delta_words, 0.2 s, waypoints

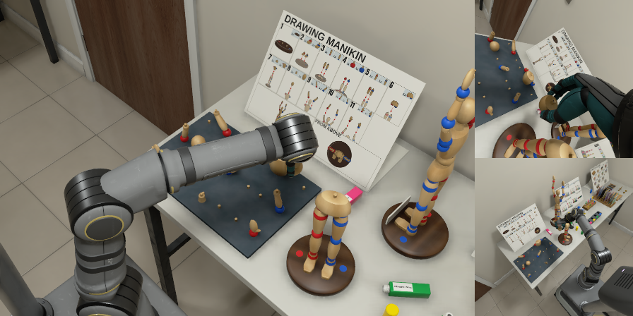R 104 808 685, 0 100 0, 30 0 95, 29, tips 12 18 105, 20 59 105, 6 60 105. Base. Camera 1885, -1 76 65, 100 1 0

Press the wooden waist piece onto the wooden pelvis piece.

R right 43 up 24 near 40 cw 3 close 15t501511498i500494499m500495499 B500500500
